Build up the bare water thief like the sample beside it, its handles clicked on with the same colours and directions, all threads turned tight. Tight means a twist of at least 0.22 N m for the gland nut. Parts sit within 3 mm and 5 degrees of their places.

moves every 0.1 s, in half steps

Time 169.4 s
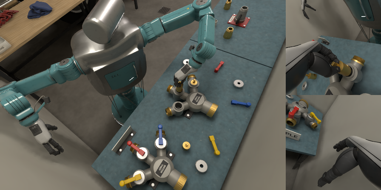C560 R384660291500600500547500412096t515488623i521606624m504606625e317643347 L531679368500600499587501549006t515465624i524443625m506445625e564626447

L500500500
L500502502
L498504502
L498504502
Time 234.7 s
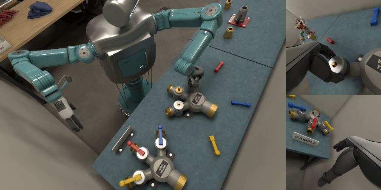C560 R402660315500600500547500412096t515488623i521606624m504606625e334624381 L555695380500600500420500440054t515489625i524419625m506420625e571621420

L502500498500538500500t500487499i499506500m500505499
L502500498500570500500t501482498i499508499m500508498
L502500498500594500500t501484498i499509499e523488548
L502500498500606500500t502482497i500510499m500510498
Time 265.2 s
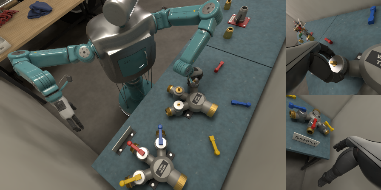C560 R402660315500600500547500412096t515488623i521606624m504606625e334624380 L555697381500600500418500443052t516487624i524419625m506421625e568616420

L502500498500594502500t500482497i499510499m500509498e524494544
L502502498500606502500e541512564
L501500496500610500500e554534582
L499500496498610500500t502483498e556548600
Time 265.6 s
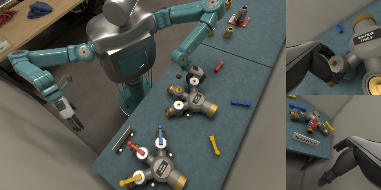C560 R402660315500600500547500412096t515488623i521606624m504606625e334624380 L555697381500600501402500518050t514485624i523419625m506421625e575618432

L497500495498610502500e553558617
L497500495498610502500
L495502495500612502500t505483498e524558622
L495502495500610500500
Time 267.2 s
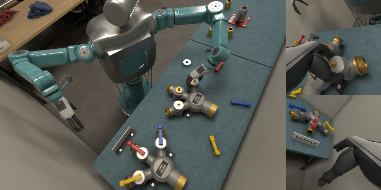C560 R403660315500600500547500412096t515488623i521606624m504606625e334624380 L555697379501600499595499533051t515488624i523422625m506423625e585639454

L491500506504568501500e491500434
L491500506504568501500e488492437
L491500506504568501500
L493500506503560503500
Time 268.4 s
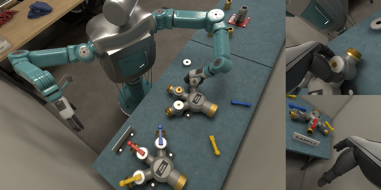C560 R402660315500600500547500412096t515488623i521606624m504606625e334624380 L555697379501600498595499469051t518488624i523421625m506423625e582639438

hold
L500500500500500500500
hold
Lt496481497i500508499
hold
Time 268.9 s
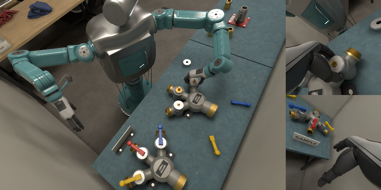C560 R402660315500600500547500412096t515488623i521606624m504606625e334624380 L555697379501600498595499469050t518487624i523420625m506423625e582639438

L496500501502500500500t497488499i500505500m500504500
L495500503502496502500t500498500i500501500m500501500
L493500506504494501500t500501500i500499500m500499500
L493500506502492502500t501500500i500498500m500498500
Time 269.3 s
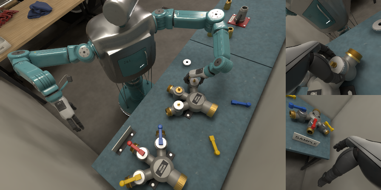C560 R402660315500600500547500412096t515488623i521606624m504606625e334624380 L554697380500600500596500473055t516491624i523420625m506422625e582640438

L495500503502480502500t501500500i500497500m500497500
L496500501500448500500t502500500i500496500m500497500
L498500500500420500500t501502500i500494500m500493500e516498568
L500500502500402500500m500493500
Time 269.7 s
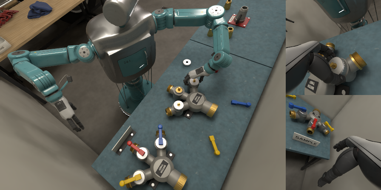C560 R403660315500600500547500412096t515488623i521606624m504606625e334624380 L554698380501600500599499514063t517494624i523415625m506417625e584640446

L502498500500394500500t499500500
L502498498500390500500i501499500e503494587
L502498498498394502500m501499500
L500498500498404502500t499499500
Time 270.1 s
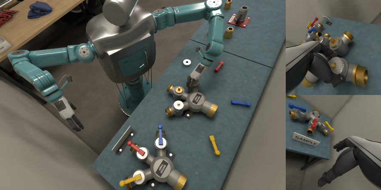C560 R402660315500600500547500412096t515488623i521606624m504606625e334624380 L554697380501600501562499579066t516494624i524413625m506413625e585639464

L500500500498414500500
L500500500498440500500
hold
L502500500500494502500
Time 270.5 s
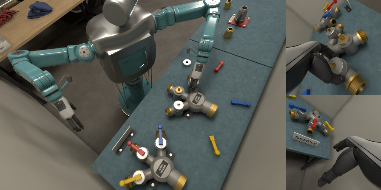C560 R402660315500600500547500412096t515488623i521606624m504606625e334624380 L554697380500600500532500595065t515493624i524413625m507413625e584639470

hold
hold
L500500500500502500500t500495500i500504500m500504500
L500500500500504500500t500494500i500505500m500505500
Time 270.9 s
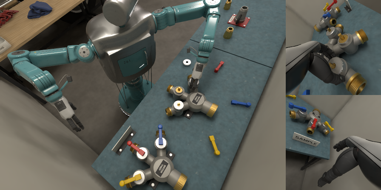C560 R402660315500600500547500412096t515488623i521606624m504606625e334624380 L554697380500600500532500595064t515493624i524414625m507414625e584639470

L500500500500506500500m500505500
L500500500500506500500t499500500i500505500m500505500
L500500498500506500500t500501500i500505500m500505500
L500500498500506498500i500505500m500505500
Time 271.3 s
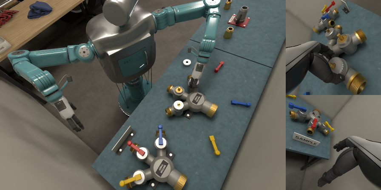C560 R402660315500600500547500412096t515488623i521606624m504606625e334624380 L554697379500600500536500593055t515491624i524421625m507421625e585639470

L500500500500506500500i500505500m500505500e500492498
L500500500500508500500i500505500m499500500
L500500500500520500500i500505500m500499500
L498502500502536500500t500492500i499502499m500503499
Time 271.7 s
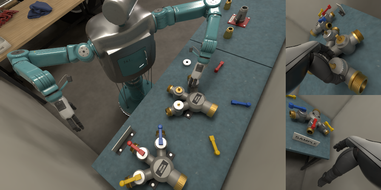C560 R402660315500600500547500412096t515488623i521606624m504606625e334623380 L554697379500600500547500589054t516492624i524425626m506422625e584638469

L500502502502552500500t500485499i499505499m500507499
L500500502500562500500t500480498i499508498m500509498
L500500500498568500500t497482498
L498500498500570500500t494482498i499510499m500510498
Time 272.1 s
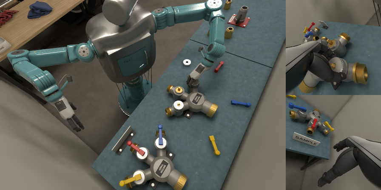C560 R403660315500600500547500412096t515488623i521606624m504606625e334623380 L554697380500600500580500560050t522489624i524425625m506423625e585639462

L498500500500570500500t492482498e500498445
L500500498498566500500t490482498i500508499
L501500496498554500500
L502500498500482500500t486482497m501507498
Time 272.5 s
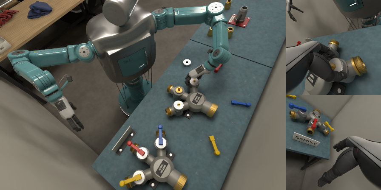C560 R402660315500600500547500412096t515488623i521606624m504606625e334624380 L554698380499600501596500527048t524489625i524427625m505425625e585639453

hold
Lt487481497i499506499
hold
Lt493481497i499505499
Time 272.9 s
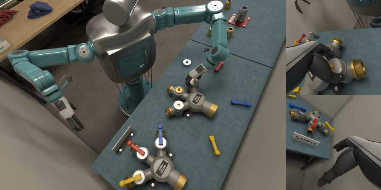C560 R402660315500600500547500412096t515488623i521606624m504606625e334624380 L554697381499600501591500542049t516489624i525428625m506424625e585639457

L500500498500500500500
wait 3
L500500500500500500500
hold
hold
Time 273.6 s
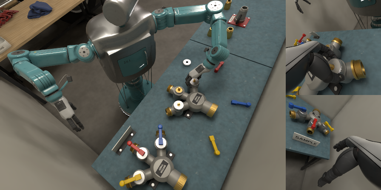C560 R402660315500600500547500412096t515488623i521606624m504606625e334624380 L553697381498600502590501543049t515489624i524428625m506423625e585640457

L500500498
L500500500500500500500
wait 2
Lt496482498m501510498
Lt496484498m501509498
L499500496500502498500t498493499i500502499m500504499
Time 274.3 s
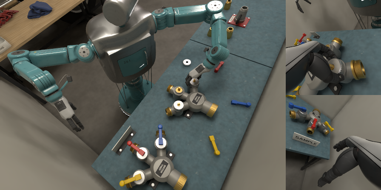C560 R402660315500600500547500412096t515488623i521606624m504606625e334624380 L554697381498600502590501543049t515489624i524428625m506423625e585640458

L500500492497502497500t500501500i500499500m499500500
Li500499500m500499500
Lt499501500i500498500m500498500
Lt498501500i500498500m500497500
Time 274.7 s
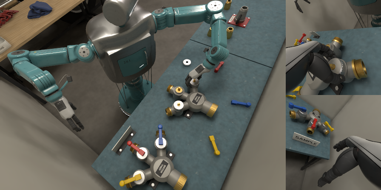C560 R402660315500600500547500412096t515488623i521606624m504606625e334624380 L554697381500600501590500543054t516492624i525425625m506422625e585639457

L502500498t498503500i500496500m500496500
Lt499506500i499488500m500492500
hold
Lt500501500
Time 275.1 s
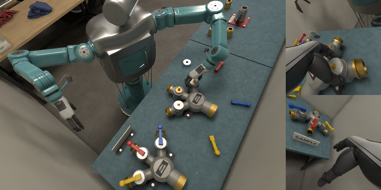C560 R402660315500600500547500412096t515488623i521606624m504606625e334624380 L554697380500600501590500543067t515497624i524416625m506415625e585639457

Li500496500m500497500
L500484500t500502500i500493500m500494500
L499464504
L500460535i500496500
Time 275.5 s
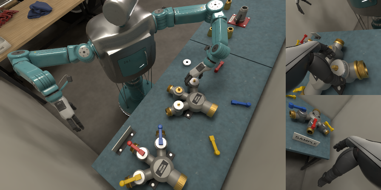C560 R402660315500600500547500412096t515488623i521606624m504606625e334624380 L554693381500600501590500543076t515499624i524408625m506408625e585639457

L503472575500502500500
L506490607500504500500
L505508620500504500500
L504522624500504500500
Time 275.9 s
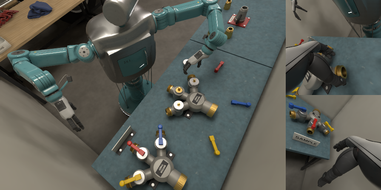C560 R402660315500600500547500412096t515488623i521606624m504606625e334624380 L555692403500600500591500541077t515499624i524407625m506408625e583641477

L504528624500506500500
L505534622
L504538618502504500500e442524606
L503540594502504500500e449522581
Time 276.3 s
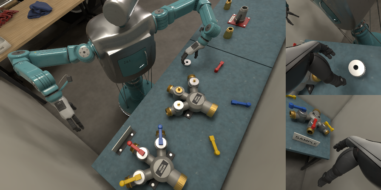C560 R402660315500600500547500412096t515488623i521606624m504606625e334624380 L555699428501600499592500538077t515499624i524407625m506408625e572645502

L502540563
L502528534
hold
hold
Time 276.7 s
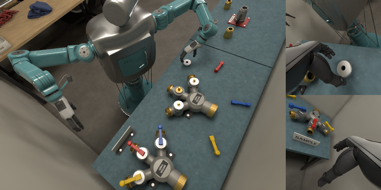C560 R402660315500600500547500412096t515488623i521606624m504606625e334624380 L556704435500600499593500537077t515499624i524407625m506408625e567647509

hold
hold
hold
L502500498
hold
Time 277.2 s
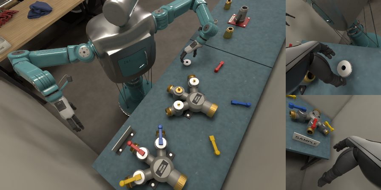C560 R402660315500600500547500412096t515488623i521606624m504606625e334624380 L556703434501600500593500537077t515499624i524407625m506408625e567647509

hold
hold
L498518502t501495500i500505500m500505500
L499538504i500506500
L499546506t500495500i500506500m500505500
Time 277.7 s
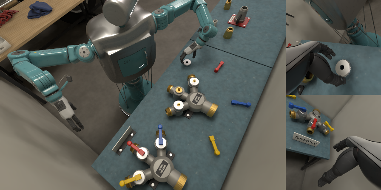C560 R402660315500600500547500412096t515488623i521606624m504606625e334624380 L556707435500600500593500537070t515496624i524411625m506411625e567647509

L499544504t500495500i500506500m500505500
L498536502t500495500i500506500m500505500
L500528500t500495500i500506500m500505500
L500514500t500495500i500505500m501505500
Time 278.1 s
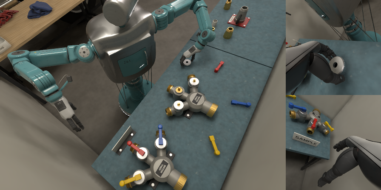C560 R402660315500600500547500412096t515488623i521606624m504606625e334624380 L555715435500600500593500537058t515491624i524418625m506417625e568646507

Lt500495500i500501500m501505500
Lt500496500i500499500m500505500
Lt500497500i500502500m500501500
Lt500490499i499506500m500504499
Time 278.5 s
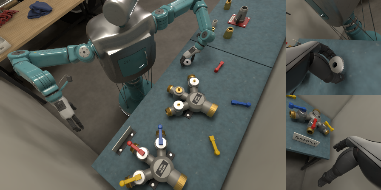C560 R402660315500600500547500412096t515488623i521606624m504606625e334624380 L555716435500600500593500537054t515489624i524419625m506420626e568646507

Lt501484498i499509499m500507498
Lt501482498m500508498
Lt501482498i499510499m500510498
L500500500t501482498
L500484498
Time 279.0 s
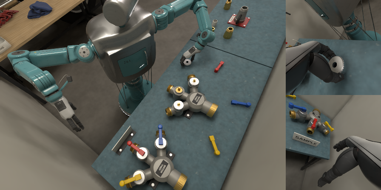C560 R402660315500600500547500412096t515488623i521606624m504606625e334624380 L555716435500600500593500537051t515487624i524421625m507421625e568646507

L499454494
L489426472500498500500
L478412437500494500500
L467416409500486500500
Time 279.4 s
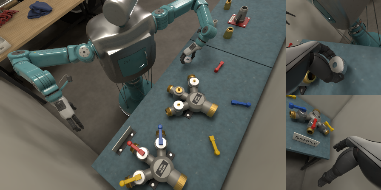C560 R402660315500600500547500412096t515488623i521606624m504606625e334624380 L553702429501600500592499539051t515487624i524421625m507421625e570646505

L461430390500474500500
L456444381500460502500
L456456377498444502500
L458466380498434500500e533476412
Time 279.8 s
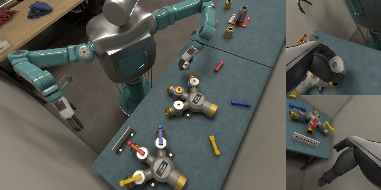C560 R402660315500600500547500412096t515488623i521606624m504606625e334624380 L545690405501600501578499562051t515487624i524421625m507421625e580642487

L462474388498426500500e525470410
L465480399498422498500e518466408
R500502500 L467486409498422500500
L471490416496422501500
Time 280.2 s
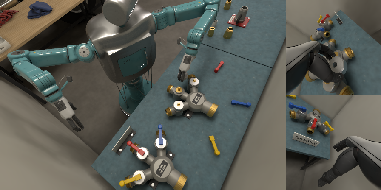C560 R402660315500600500547500412096t515488623i521606624m504606625e334624380 L537685384501600502535498594051t515487624i524421625m507421625e585636467

L474494422496422499500
L477498434496430499500
L484500448496444501500e484480411
L491502469498464500500
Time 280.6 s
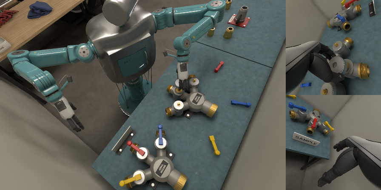C560 R402660315500600500547500412096t515488623i521606624m504606625e334624380 L532685371500600500491500600051t515487624i524421625m507421625e583631445

L497502486
hold
hold
hold
hold
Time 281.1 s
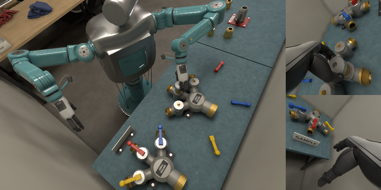C560 R402660315500600500547500412096t515488623i521606624m504606625e334623380 L532685368500600500480500598051t515487624i524421625m507421625e582630441

hold
L500500502
hold
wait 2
L500510500
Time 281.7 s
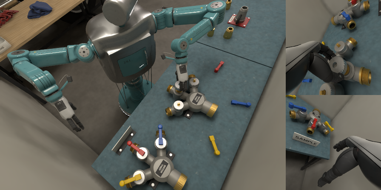C560 R402660315500600500547500412096t515488623i521606624m504606625e334623380 L532685368500600500480500598051t515487624i524421625m507421625e582630442

L500520498
L500526498
L502526498
L500528500
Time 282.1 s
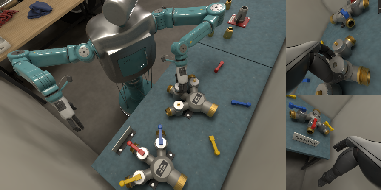C560 R402660315500600500547500412096t515488623i521606624m504606625e334623380 L532690368500600500480500598051t515487624i524421625m507421625e582633441

L500526500
L500522500
L500516500500506500500
L500508500500538500500
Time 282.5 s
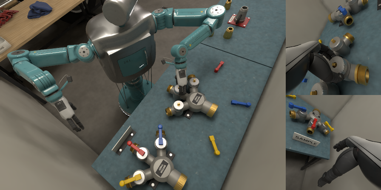C560 R402660315500600500547500412096t515488623i521606624m504606625e334623380 L532695368500600500482500598051t515488624i524422625m507421625e582636440

L500506500502574500500e510488543
L500504500500588500500
L500504502500584500500
L500504502500578500500
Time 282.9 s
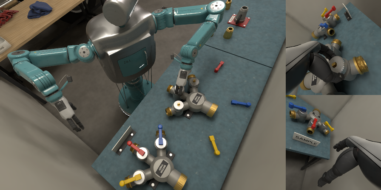C560 R402660315500600500547500412096t515488623i521606624m504606625e334624380 L532695368501600500536500593051t516487624i524421625m507421625e584634447

L500504500500552502500e500498498
L500504500498522502500
Lt499481498i500509499m499508499
hold
